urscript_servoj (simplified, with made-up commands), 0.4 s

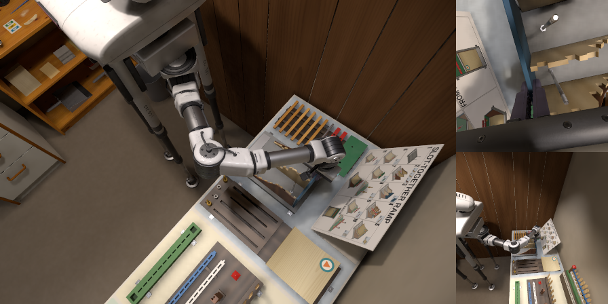R joints 30 100 -99 91 -81 83 -37, 780 137 93, 1 -3 -100, -99 -11 -1, 5. Torso joints 644. Base. Camera 871 -258 1106, -35 20 -91, 67 74 -9
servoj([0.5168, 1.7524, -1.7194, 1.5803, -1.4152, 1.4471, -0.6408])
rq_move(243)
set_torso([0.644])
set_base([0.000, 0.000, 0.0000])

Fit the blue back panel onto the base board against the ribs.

servoj([0.5339, 1.7386, -1.7143, 1.5819, -1.4106, 1.4317, -0.6562])
rq_move(254)
set_base([0.000, 0.000, 0.0002])
